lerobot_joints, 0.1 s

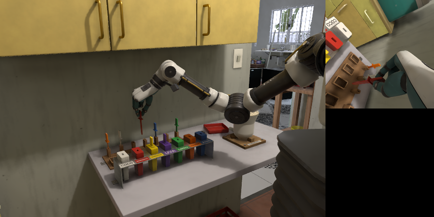R joints 34 34 92 37 -80 -33, 585 -435 212, 21 -28 -94, 88 47 6, 0, tips 15 38 124, 16 55 125, 7 44 65, -10 41 57, -21 41 52. Torso joints 386. Base. Camera 465 527 517, 2 -96 -28, -100 -1 -3
{"j1.pos": 34.5, "j2.pos": 33.9, "j3.pos": 91.8, "j4.pos": 37.1, "j5.pos": -80.4, "j6.pos": -32.9, "grip.pos": 0, "thumb_x.pos": 15.1, "thumb_y.pos": 38.1, "thumb_z.pos": 124.2, "index_x.pos": 16.1, "index_y.pos": 55.2, "index_z.pos": 125.5, "middle_x.pos": 6.5, "middle_y.pos": 43.6, "middle_z.pos": 64.7, "ring_x.pos": -9.5, "ring_y.pos": 40.9, "ring_z.pos": 57.3, "little_x.pos": -21.5, "little_y.pos": 40.8, "little_z.pos": 52.0, "t1.pos": 385.6, "forward.pos": 0.0, "left.pos": 0.0, "turn_left.pos": 0.0}

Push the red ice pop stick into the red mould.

{"j1.pos": 34.3, "j2.pos": 25.3, "j3.pos": 98.4, "j4.pos": 28.2, "j5.pos": -85.8, "j6.pos": -29.3, "grip.pos": 0, "thumb_x.pos": 16.1, "thumb_y.pos": 51.6, "thumb_z.pos": 119.4, "index_x.pos": 18.2, "index_y.pos": 41.6, "index_z.pos": 120.3, "middle_x.pos": 6.5, "middle_y.pos": 43.5, "middle_z.pos": 63.9, "ring_x.pos": -10.5, "ring_y.pos": 41.8, "ring_z.pos": 56.7, "little_x.pos": -21.2, "little_y.pos": 40.8, "little_z.pos": 52.0, "t1.pos": 385.6, "forward.pos": 0.0, "left.pos": 0.0, "turn_left.pos": 0.0}
